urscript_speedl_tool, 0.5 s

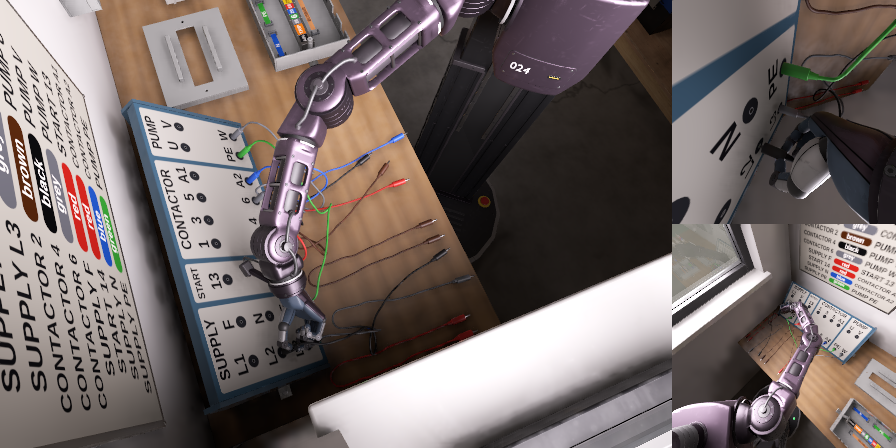R -38 829 57, -17 19 -97, 73 68 1, 4, tips 14 27 91, 15 50 93, 5 37 62, -8 33 55, -18 33 50. Base. Camera 958, 4 94 34, 100 -4 0

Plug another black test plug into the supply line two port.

speedl(in_tool([0.010, -0.006, 0.005, 0.00, 0.05, 0.00]), a=5)
rq_move(255)
set_thumb([0.008, 0.058, -0.037])
set_index([0.013, -0.052, -0.042])
set_middle([0.000, 0.000, -0.011])
set_ring([0.000, 0.000, -0.005])
set_little([0.001, 0.002, -0.007])
set_base([0.000, 0.000, 0.000])
